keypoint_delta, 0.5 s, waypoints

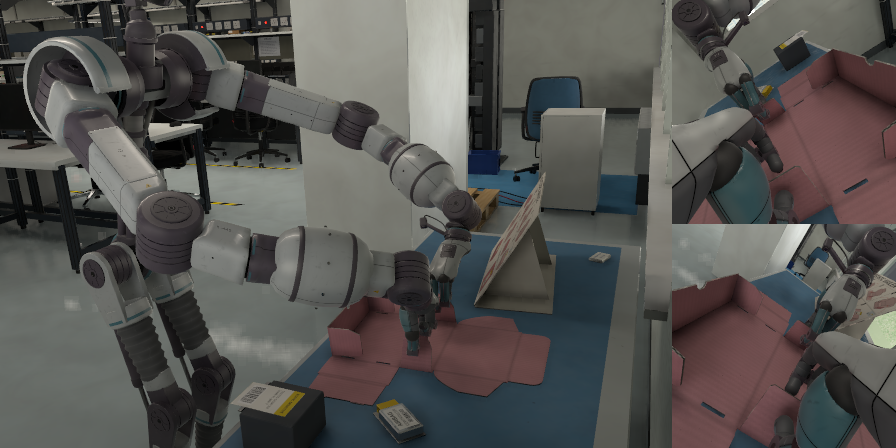R 142 668 1203, 4 100 6, 39 -7 92, 15, tips 24 33 133, 26 83 135, 9 55 92. L 217 669 1373, -3 100 -6, 38 7 92, 13, tips 24 -34 133, 26 -82 134, 9 -54 87. Base. Camera 714, -2 30 95, 100 6 0

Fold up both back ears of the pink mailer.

R502499500500499503497500495t500501500i500500500m499500501 L502499498501501506497500497t500501501i500498501m500500506 B500500500
